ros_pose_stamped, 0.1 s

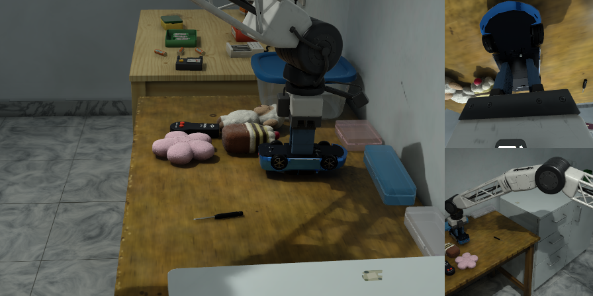R 503 1069 55, 0 0 -100, 66 -75 0, 28. Camera 1141 95 532, -60 70 -39, 76 65 1
pose: {position: {x: 0.5033, y: 1.0685, z: 0.0555}, orientation: {x: 0.936, y: 0.351, z: -0.001, w: 0.001}}
gripper: {position: 0.0280}

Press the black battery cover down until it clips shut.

pose: {position: {x: 0.5034, y: 1.0686, z: 0.0548}, orientation: {x: 0.936, y: 0.351, z: -0.001, w: 0.000}}
